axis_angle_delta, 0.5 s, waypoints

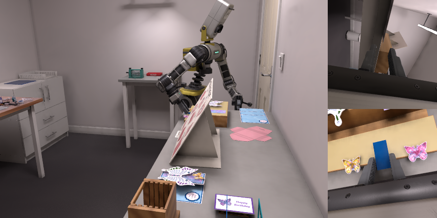R 132 -552 46, 58 16 -80, 27 -96 0, 30. L 334 -167 -1, 29 -96 0, 0 0 100, 26. Base. Camera 757 -1913 488, -48 83 -28, 87 49 -2

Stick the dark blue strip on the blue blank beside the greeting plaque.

right position: 0.0 0.0 1.1; rotation: -0.49 -0.32 -0.81 0.3; gripper: 2.7
left position: 0.0 0.0 0.1
base: 0.0 0.0 0.0
